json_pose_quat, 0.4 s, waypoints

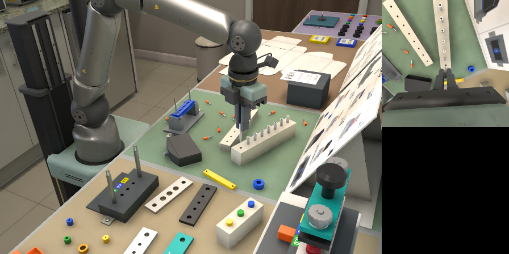R 539 8 112, 0 0 -100, 91 -41 0, 7. Camera 824 -751 623, -42 73 -54, 88 46 -6
{"arm": {"position": [0.539, 0.008, 0.112], "rotation": [0.001, -0.840, -0.543, -0.001], "gripper": 0.007}}

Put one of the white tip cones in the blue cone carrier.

{"arm": {"position": [0.481, 0.027, 0.154], "rotation": [0.000, -0.810, -0.587, -0.002], "gripper": 0.005}}
